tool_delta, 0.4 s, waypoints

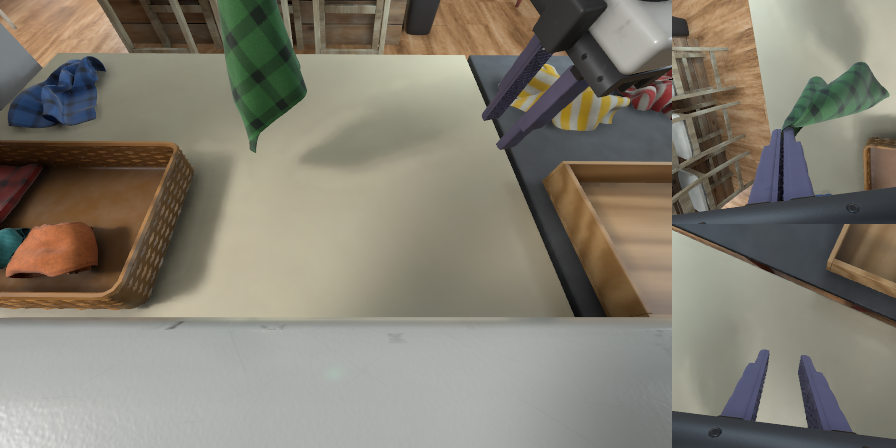R 219 239 289, 0 98 21, 25 20 -95, 36. L -109 -3 346, 0 82 57, 0 57 -82, 2. Base. Head 0 60. Camera 1145, 0 87 50, 100 0 0

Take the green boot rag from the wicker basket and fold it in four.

R500500500 L500500500500500500498 B500500500
